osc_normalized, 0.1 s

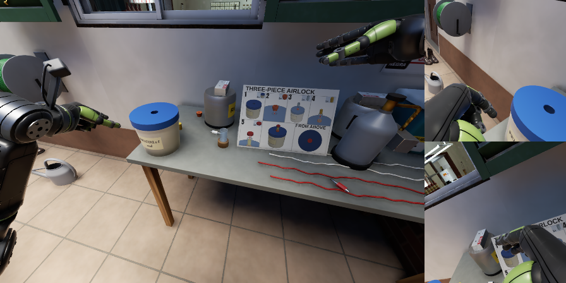R 467 -290 452, 44 79 -43, 88 -47 3, 96, tips 15 -12 123, 21 106 124, 4 106 125, -13 107 122, -28 104 102. L 539 266 270, 57 -46 -68, -67 -74 -5, 35, tips 15 -12 124, 15 -81 125, 6 -43 74, -10 -40 66, -21 -39 60. Base. Head -5 38. Camera 106 -9 510, 78 -7 -62, -9 -100 0

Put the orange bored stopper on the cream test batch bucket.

[0.000, 0.000, 0.000, 0.000, 0.000, 0.000, -1.00, 0.000, 0.000, 0.000, 0.000, 0.000, 0.000, 0.000, 0.000, 0.000, 0.000, 0.000, 0.000, 0.000, 0.000, 0.000, 0.000, 0.000, 0.000, 0.000, 0.000, 0.000, 0.28, 0.000, 0.000, 0.000, 0.000, 0.000, 0.000, 0.000, 0.000, 0.000, 0.000, 0.000, 0.000, 0.000, 0.000, 0.000, 0.025, 0.192, -0.070, 0.000, 0.000]
